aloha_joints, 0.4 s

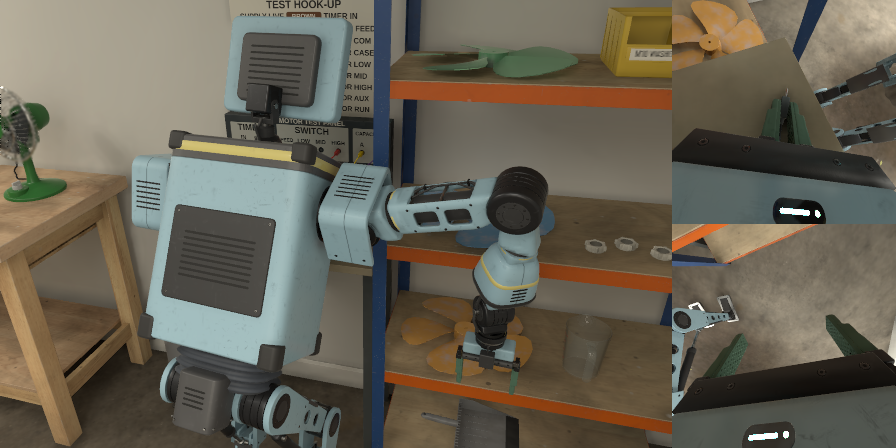R joints 50 115 -97 125 -126 19 -147, 103 -545 713, 0 -1 -100, 0 -100 1, 110. L joints 103 22 -92 102 105 -55 -50, 383 -71 836, -34 -58 -74, -86 50 0, 11. Torso joints 381. Base. Camera -914 -599 1611, 83 35 -44, 37 -93 -3
[1.799, 0.378, -1.605, 1.776, 1.833, -0.958, -0.878, 0.10, 0.880, 2.014, -1.694, 2.181, -2.191, 0.329, -2.558, 1.00, 0.381, 0.000, 0.000, 0.000]

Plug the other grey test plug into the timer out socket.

[1.853, 0.359, -1.622, 1.828, 1.800, -0.978, -0.779, 0.00, 0.879, 2.014, -1.695, 2.180, -2.191, 0.327, -2.559, 1.00, 0.381, 0.000, 0.000, 0.000]
